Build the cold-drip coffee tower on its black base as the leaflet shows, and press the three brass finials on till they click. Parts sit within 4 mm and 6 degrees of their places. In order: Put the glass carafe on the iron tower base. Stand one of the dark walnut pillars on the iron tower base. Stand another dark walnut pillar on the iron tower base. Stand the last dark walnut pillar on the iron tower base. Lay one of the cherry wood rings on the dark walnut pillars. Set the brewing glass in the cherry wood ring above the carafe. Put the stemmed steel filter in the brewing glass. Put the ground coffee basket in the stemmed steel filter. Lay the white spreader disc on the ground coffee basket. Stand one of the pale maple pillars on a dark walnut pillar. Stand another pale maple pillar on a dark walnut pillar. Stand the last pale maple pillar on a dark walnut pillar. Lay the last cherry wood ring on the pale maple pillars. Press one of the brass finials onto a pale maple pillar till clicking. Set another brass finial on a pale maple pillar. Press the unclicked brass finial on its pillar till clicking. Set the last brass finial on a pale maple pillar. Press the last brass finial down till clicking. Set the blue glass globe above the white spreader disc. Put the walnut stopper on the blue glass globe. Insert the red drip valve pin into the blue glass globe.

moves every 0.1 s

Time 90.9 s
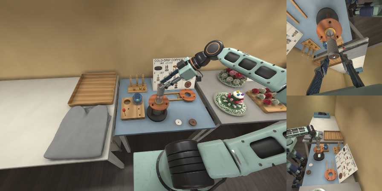C550 R531603360437577510485501401043e614553274

hold
R500507500
R500514500e503508501
R500520500e505512500
R500522500
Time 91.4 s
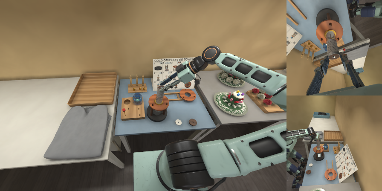C550 R531608360437577510485501401043e615556275

R500524500
R500524500
R501524500
R500523500
R500518500
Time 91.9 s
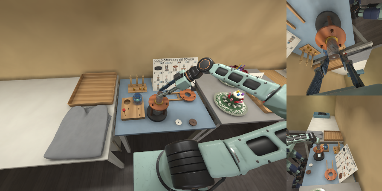C550 R531622360437577510485500401043e617561276

R500513500
R501507500
hold
R500500500
hold
R500500500500501500526
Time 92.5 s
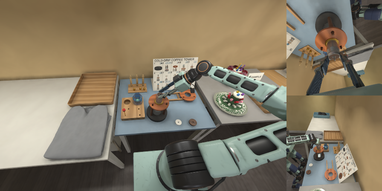C550 R531625360437577510485501401043e617562276

hold
R500500500500500500500
hold
hold
hold
R500499500
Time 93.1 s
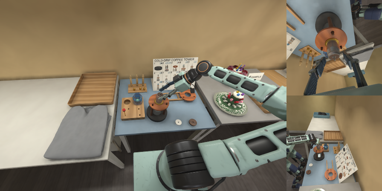C550 R531625360437577510485501401069e617562276

R500492500
R501484499
R504478498e499492494
R508479495500501498500e499491490
R515493491499504495500
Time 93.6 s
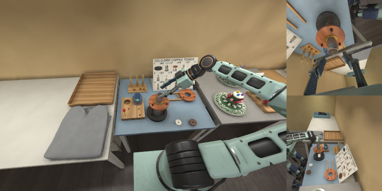C550 R533617359438578511484501401069e616558273

R522511486498506493500
R527525485498508490500
R528533484497510488500
R527537484496510487500
R527538484495510486500e490477493
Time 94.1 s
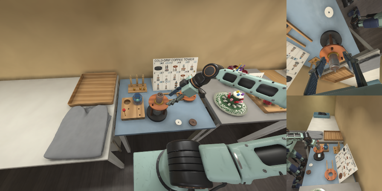C550 R546630351456588515469501405069e614549263

R527537485495511486500
R527538485494511486500
R526538485493511487500
R526539485493511487500e487482520
R524540485493511487500e488487527
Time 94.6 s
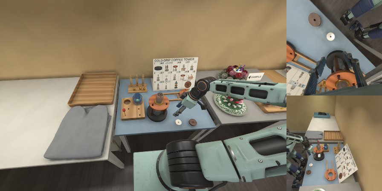C550 R561651343481598511450500413069e607537267

R522541486493510487500e489493534
R518541490493509489500e492502538
R514539492494508491500e496510537
R509533495496505494500e500514529
R504524497498502497500e502513519
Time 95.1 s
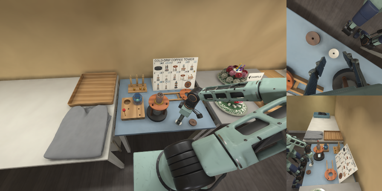C550 R569671337498600502438500421069e605540285

R501512499e501508509
R500503500
hold
hold
R500507501
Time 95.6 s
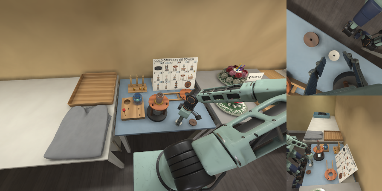C550 R570675337500600501438500422069e605542287

R500513502499500499500
R500514501
R499512500
R499507500
hold
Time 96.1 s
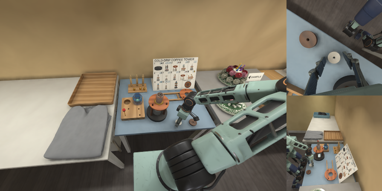C550 R569681337501600500438500422069e606546291

hold
hold
R500500500500500500473
hold
hold
hold
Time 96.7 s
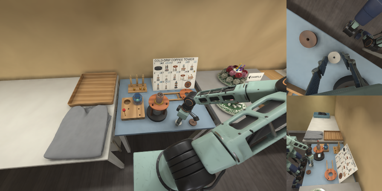C550 R569681337501600500438500422049e606546291

hold
hold
R500495500
R500487500e500492491
R501475500
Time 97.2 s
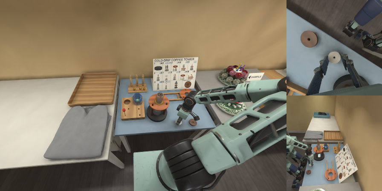C550 R570679337501600500438500422046e606545290

R501462500
R500452500e489468474
R499448499e488470470
R498446500e486471470
R495446503e484473473
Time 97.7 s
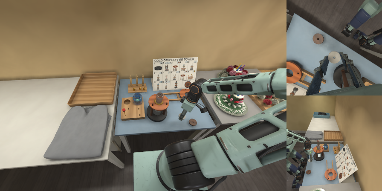C550 R569656337501600500437501422046e599528276

R488449507e484478482
R480453512
R472457516
R466462519
R462466521500500501500
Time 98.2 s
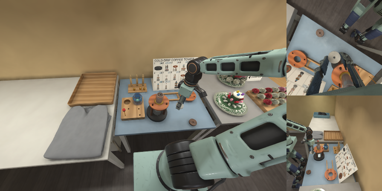C550 R558629344501600500437501422046e589518273

R460469522e486494521
R459471523
R458472523
R461477521
R467485519
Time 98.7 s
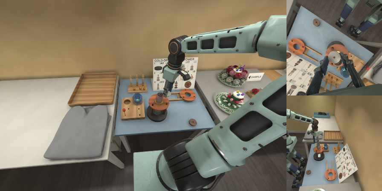C550 R536614356501600500437500422046e579514286

R475497514
R486510508e498506517
R495513503
R500507501
hold
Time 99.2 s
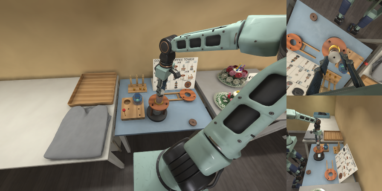C550 R529616360500600500437500422046e577516293

hold
R500500500
R500501500
R500503500
R499505500
R499505500500500499500
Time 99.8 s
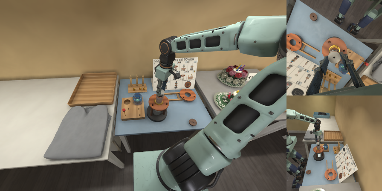C550 R529617360500600500437500422046e577516294

R500505501
R500504501
R500505500
R500505499
R500505500
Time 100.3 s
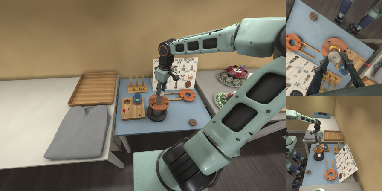C550 R529620360501600500437501422046e577517295

R500505500
R500505500
R500504500
R500503500
hold
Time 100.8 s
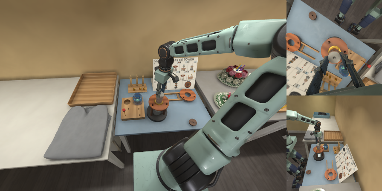C550 R529622360501600500437501422046e577517296

hold
R500501500500500500517
hold
hold
hold
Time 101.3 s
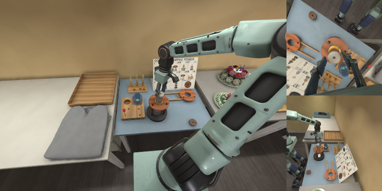C550 R529622360501600500438501422063e577517296

hold
hold
R500495500
R500487500
R498478505
R496472512500500501500
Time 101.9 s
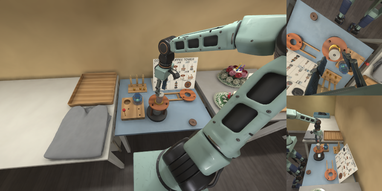C550 R528616362501600500437501422063e576516294

R491477525501502502500e498504511
R486489539503504504500e497512525
R483503549504506505500e495518534
R483511552504507505500e493521536
R482516552505507505500e492523536
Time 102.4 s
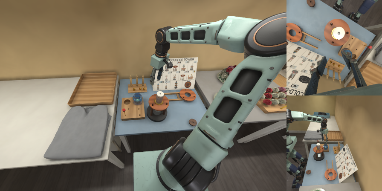C550 R521614384494600505430499428063e573523308

R482518552506507505500e491524533
R482518551507507505500e489524531
R482518551507507505500e488524529
R483518551507507505500e486525529
R483518552507507504500e483526528
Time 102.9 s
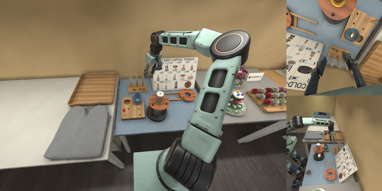C550 R512622409487598515423499437063e567536325

R483518551507507504500
R482518551507507504500
R483520550507506504500
R484523547506505503500
R488524536505504502500
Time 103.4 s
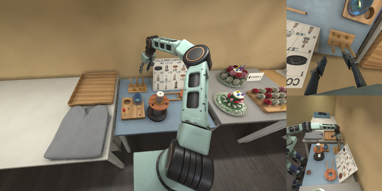C550 R502634437482595527416500446063e554553339

R493523522
R497517511502501501500
R499508504
hold
hold
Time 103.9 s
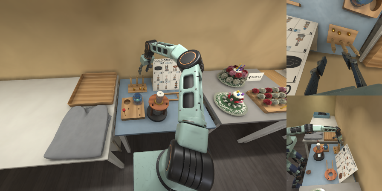C550 R501640441482594529415500447063e550559343

hold
R499509499500501500478e503504500
R498519497501501499500e504507501
R498528497
R499530498500500500500
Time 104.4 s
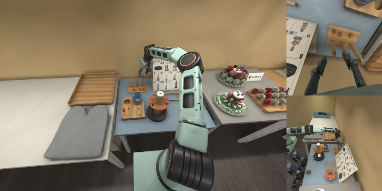C550 R500648440483594530415501448059e551561343

R500526500
R500519500
R500509500
hold
R500500500
hold
R500500500500500500472
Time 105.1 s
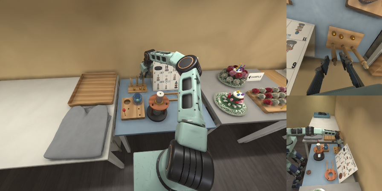C550 R500655440483594530415501448041e551565344

hold
hold
hold
hold
hold
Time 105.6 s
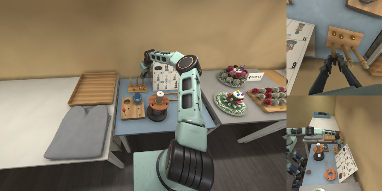C550 R500655440483594530415501448019e551565344

R500498500
R500492500
R500482500
R501470499
R502461496
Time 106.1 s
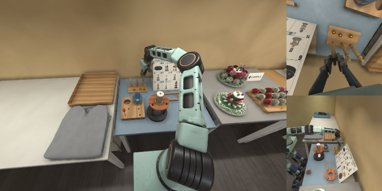C550 R501646440483594530415501448018e551561343

R505455488e512473488
R510455479
R515458470
R518464464
R520469459
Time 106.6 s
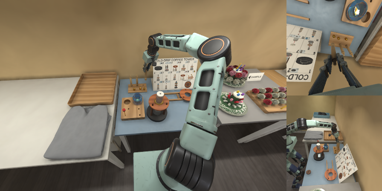C550 R508624426483594531414501448018e561542332

R520473458e527468465
R521475456e526470463
R522475455e523471459
R522475455e519472457
R522475455e516474455
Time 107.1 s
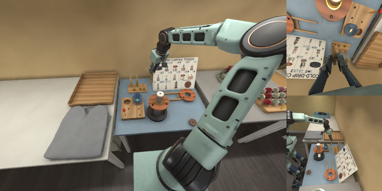C550 R519610402483594531414501448018e574525310

R521475456e514477454
R521476456e513480453
R521476456e511483451
R522475455e511486449
R522476455
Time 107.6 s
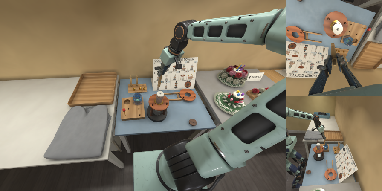C550 R529598380483594531414501448018e580514283

R522478455
R523483454
R522489455
R518504464
R514518473
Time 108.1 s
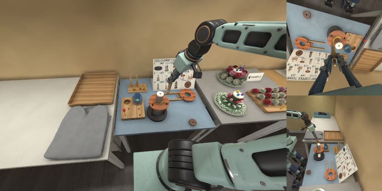C550 R541593356483594530414501448018e586514256

R507533486
R502541495
R500537499
R500525500
R500513500
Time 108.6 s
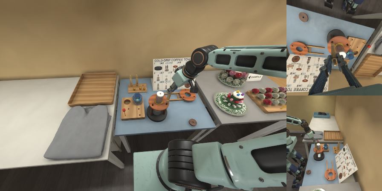C550 R542610353482594529415500448018e588515257

hold
hold
hold
R501501500
R501503500e502502501
R500504499e502501501
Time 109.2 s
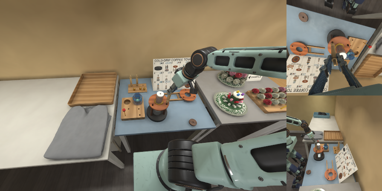C550 R542611353482594529415500448018e588516257

R500505500500500499500e500500501
R500505500e499499502
R500505500
R500504500
R500505500
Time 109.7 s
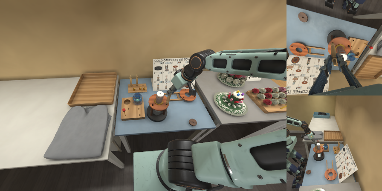C550 R542614353483594529415501448018e588515258

R500505500
R500505500
R500505500
R500505500
R500504500
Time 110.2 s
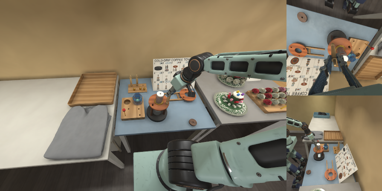C550 R542617353483594529415501448018e588515260

hold
hold
hold
R500500500500500500523
hold
hold
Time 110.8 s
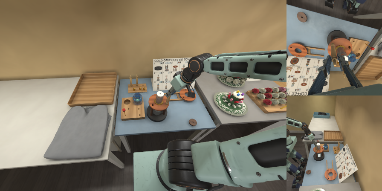C550 R542617353483594529415501448025e588515260

hold
R500498500
R500490500
R500480500
R500467500
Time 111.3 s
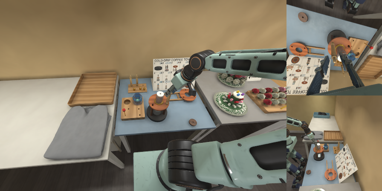C550 R542613353483594530415501448042e588515258

R499460502
R494462508
R488472517
R480488530
R474502539
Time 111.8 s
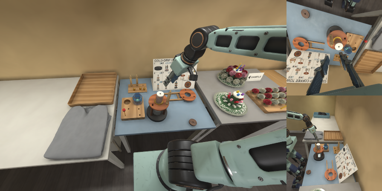C550 R539597359483594529415501448042e585513262

R471512543
R471517542501500501500e485501551
R471520543e488507552
R472521543e487511552
R472521543e486515551
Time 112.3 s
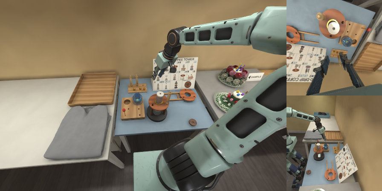C550 R522606383483594529415500448042e576514290

R471521543e485518550
R472521542e484521547
R472522543e482524546
R472522543e480526544
R472522542e478528542
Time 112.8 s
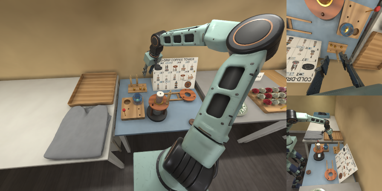C550 R508616404483594529415500448042e567527317

R472522542
R472522543
R472522543
R472523542
R475525539
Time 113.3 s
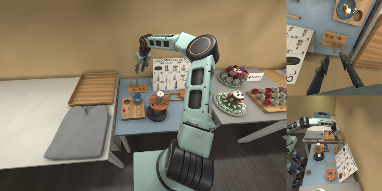C550 R492628429482594529415500448042e551544336

R478528534
R486527523
R493522512e492521508
R499512504
R501505501
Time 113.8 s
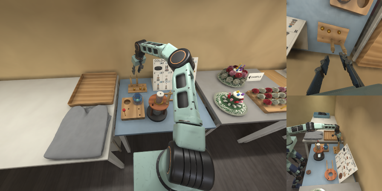C550 R485639439483594529415501448042e540558344

hold
hold
R501509500500500501500
R501519500
R501528500
